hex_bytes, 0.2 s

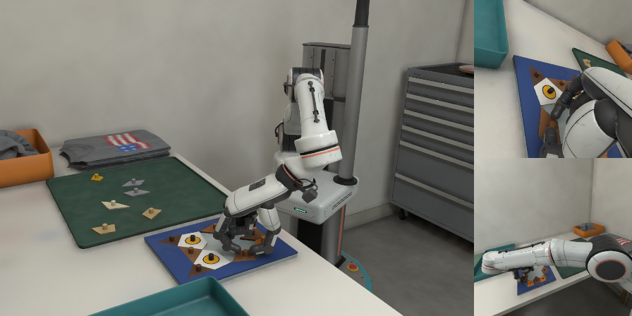R 24 559 894, -5 100 2, -99 -5 11, 6, tips 24 47 155, 26 85 157, 9 63 92, -15 59 82, -31 58 74. Base. Camera 575, 0 35 94, 100 -1 0

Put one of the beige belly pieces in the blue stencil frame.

7F382876E800800800F548008008008008008008008098498007F38267FE7FD82B800800800
